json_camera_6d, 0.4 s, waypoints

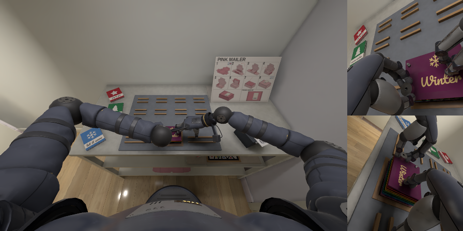R 70 100 625, -15 58 80, -97 -23 -1, 96, tips 16 -9 124, 24 102 126, 6 102 125, -10 40 66, -21 39 59. L -66 109 608, 0 62 79, 37 73 -57, 17, tips 16 -31 124, 24 -62 125, 6 -64 125, -10 -40 63, -21 -39 56. Base. Head 0 52. Camera 616, 0 -61 -79
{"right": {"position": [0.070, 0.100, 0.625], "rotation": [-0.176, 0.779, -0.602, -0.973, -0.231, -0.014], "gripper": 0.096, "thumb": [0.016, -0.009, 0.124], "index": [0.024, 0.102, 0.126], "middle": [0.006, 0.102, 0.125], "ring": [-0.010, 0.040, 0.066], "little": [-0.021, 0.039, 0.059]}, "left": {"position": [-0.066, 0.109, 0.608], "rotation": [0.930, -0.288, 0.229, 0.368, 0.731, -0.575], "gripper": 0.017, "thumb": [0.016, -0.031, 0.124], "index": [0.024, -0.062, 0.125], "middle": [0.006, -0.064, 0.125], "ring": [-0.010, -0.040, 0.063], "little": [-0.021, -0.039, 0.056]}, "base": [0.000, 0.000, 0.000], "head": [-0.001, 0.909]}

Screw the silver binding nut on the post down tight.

{"right": {"position": [0.071, 0.102, 0.627], "rotation": [-0.183, 0.775, -0.604, -0.973, -0.231, -0.001], "gripper": 0.095, "thumb": [0.016, -0.009, 0.124], "index": [0.024, 0.102, 0.126], "middle": [0.006, 0.098, 0.126], "ring": [-0.010, 0.040, 0.066], "little": [-0.021, 0.039, 0.059]}, "left": {"position": [-0.066, 0.108, 0.608], "rotation": [0.972, -0.182, 0.147, 0.234, 0.765, -0.600], "gripper": 0.002, "thumb": [0.017, -0.051, 0.117], "index": [0.022, -0.053, 0.122], "middle": [0.005, -0.053, 0.121], "ring": [-0.010, -0.040, 0.059], "little": [-0.021, -0.040, 0.054]}, "base": [0.000, 0.000, 0.000], "head": [-0.001, 0.907]}
